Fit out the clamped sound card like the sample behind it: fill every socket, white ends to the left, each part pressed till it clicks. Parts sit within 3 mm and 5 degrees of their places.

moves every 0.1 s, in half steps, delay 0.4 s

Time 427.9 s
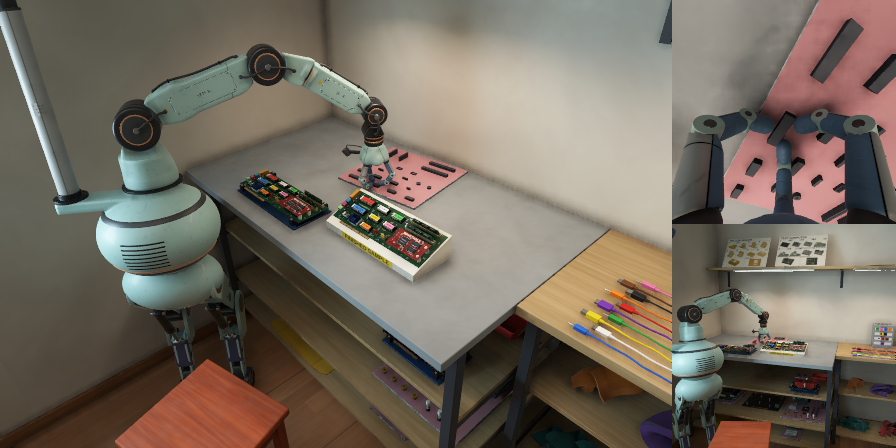C534 R521700603500600500570500572025t500479632i517510632m482510632e447594588

Rt500499500i496497500m504497500
Ri496497500m499500500
Rt500500499i498498500m500499500
Rt500510494i489493491m512493491
Rt500519487i479487479m523486479
Rt500523482i474483469m527483470
Ri481484477m519484478
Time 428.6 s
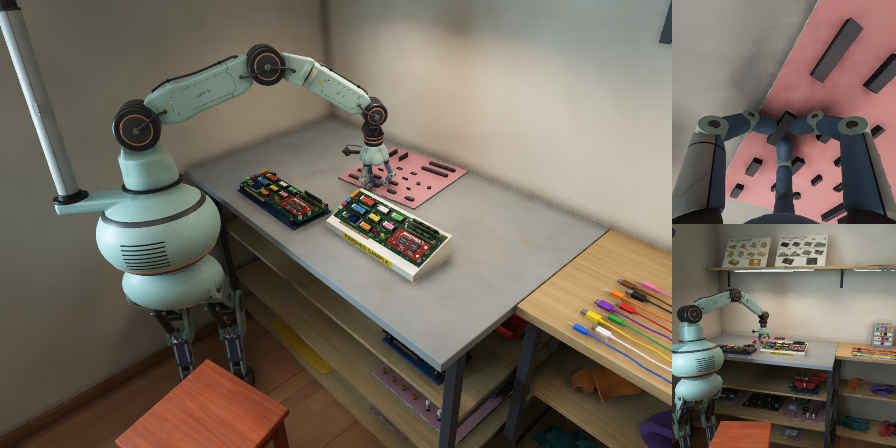C534 R521700603500600500570500572017t500482633i513508633m486508633e447594588

Rt500523483i480484477m520484478
Rt500522484i481485479m519484479
Rt500520485i483485480m518485481
Rt500517488i486487485m515487485
R500500497t500515490i488489488m512488488
R496500492t500514491i490490489m510489490
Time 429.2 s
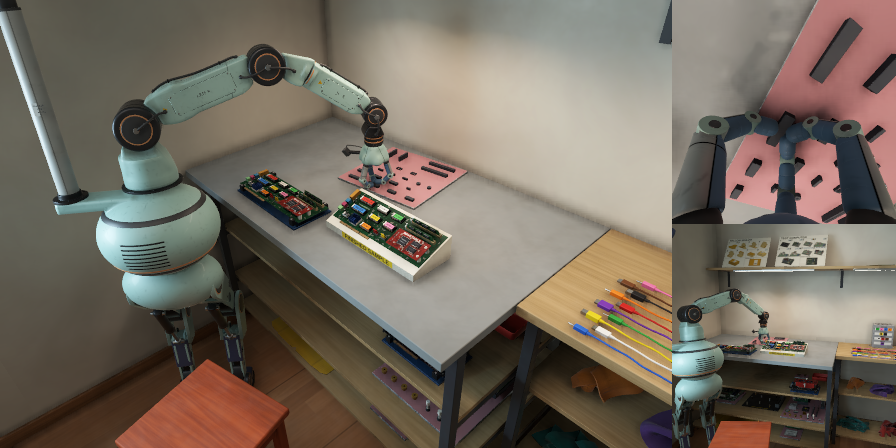C534 R521700603500600500570500572008t500484632i506508630m494508629e447594588

R490502480500504500500t500512492i491490491m509490491
R484502468500508500500i492491491m508490491
R482502461499510502500t500510493i492490492m507490492
R482502464499508502500i493491492
R486502475500506500500
R492502484i492491492
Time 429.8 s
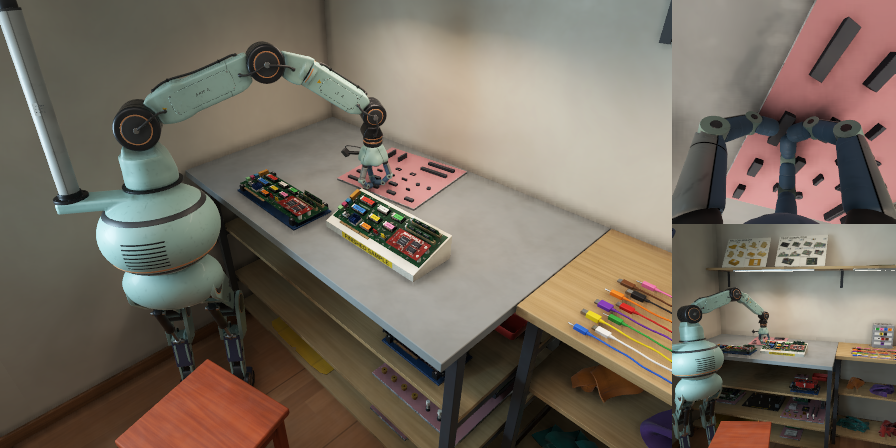C534 R520700601500600501571499570008t500485632i506509630m494509630e447592587

hold
hold
Rt500511493m507489492
Ri491490491
Rt500509495i493493494m506493494
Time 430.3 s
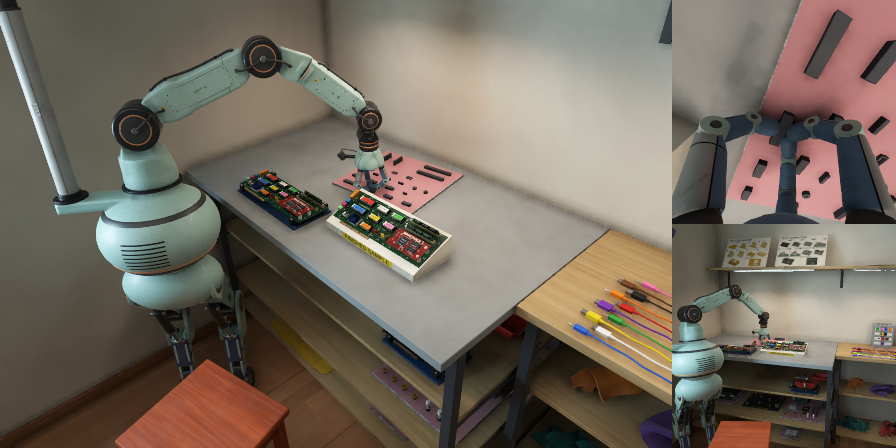C534 R517700594500600501575500567008t500485632i507509630m495509630e446588585

Rt500503498i497497498m502497498
R500500500t500499500i501500500m499501500
Rt500497500i503502500m497502500
Rt500495500i504503500m495503500
Rt500483500i516507501m483507502
Rt500486500i517507502m482506502
Ri514505502m485504502
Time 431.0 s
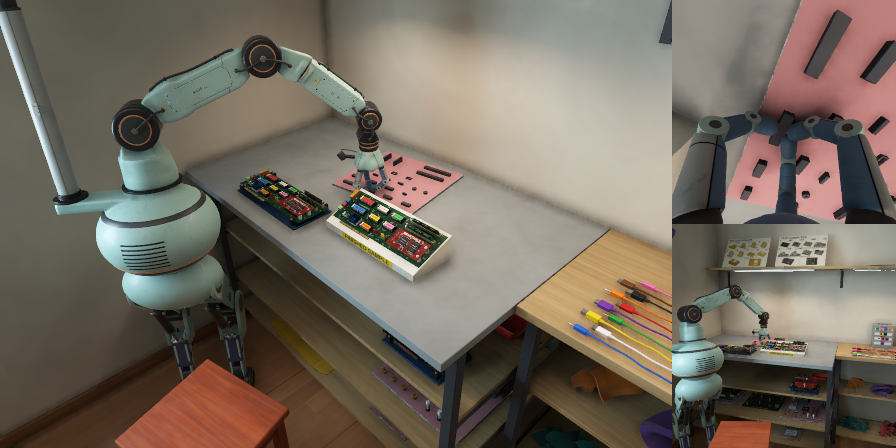C534 R517700594500600500575500567010t500484632i508509630m494510630e446587584

Rt500498500i507502501
hold
Ri502500500m498500500
hold
R500498500
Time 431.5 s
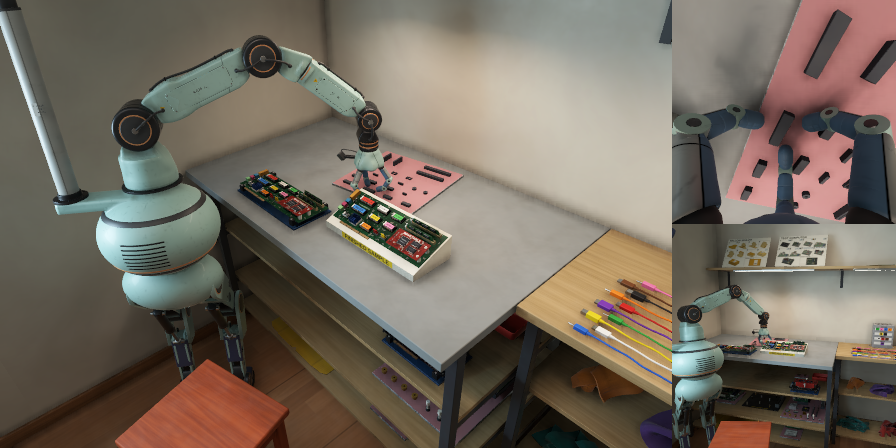C534 R517700594500600500575500567045t500468632i525516632m475516632e446587584

R500488500
R500472500
R498450499
R494430501
R476416502
R452406501
R418402503
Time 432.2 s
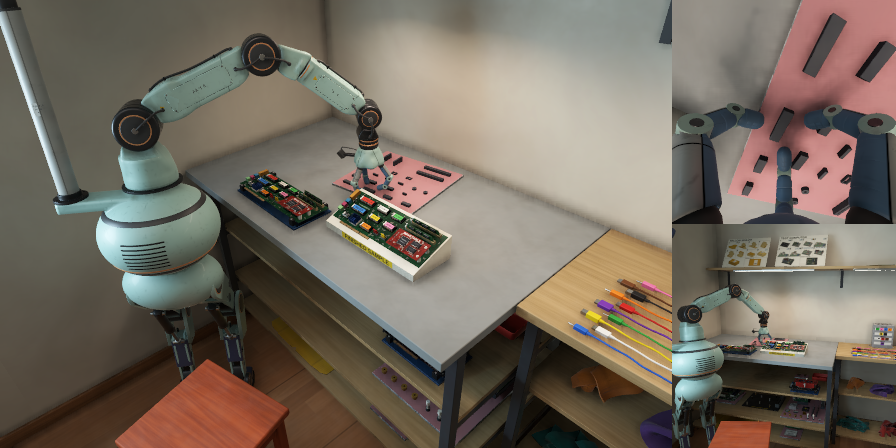C534 R517697594500600500575500567048t500468633i528516632m473516632e445586584

R388402503
R369412505
R359424505
R355444504
R356466505
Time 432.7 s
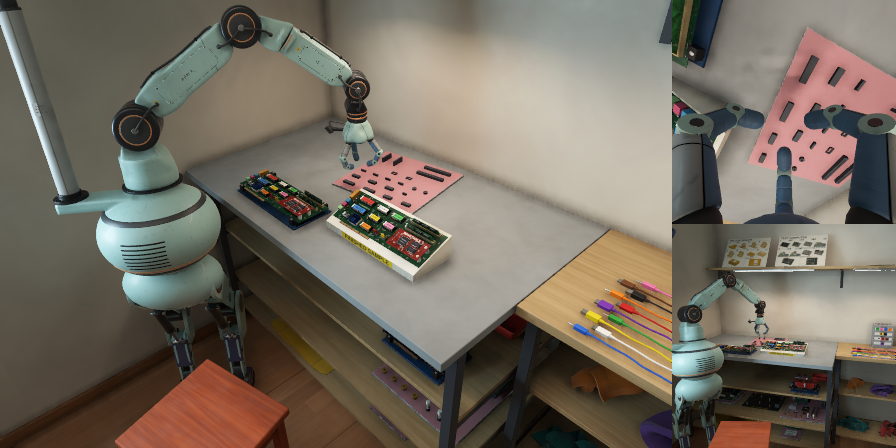C534 R506674594501600501575499567048t500468633i528516632m473516632e432564584

R356484505
R364496505
R382500504
R405500504
R440500503
